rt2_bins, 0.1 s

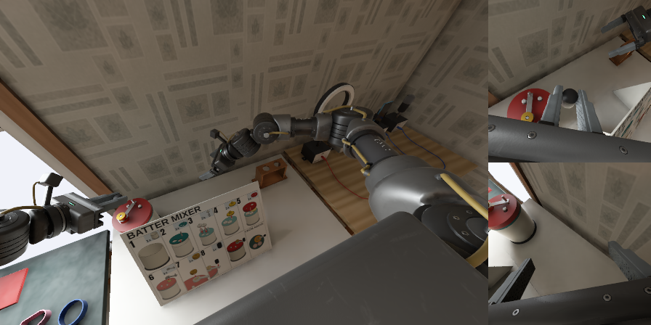R 598 -88 223, 42 59 -69, 81 -58 0, 110. L 500 187 310, 54 -58 -61, -73 -68 0, 21. Base. Camera 122 -32 741, 62 -27 -74, -41 -91 0

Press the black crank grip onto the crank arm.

0 128 128 128 128 128 128 0 135 138 116 127 127 137 255 128 128 128
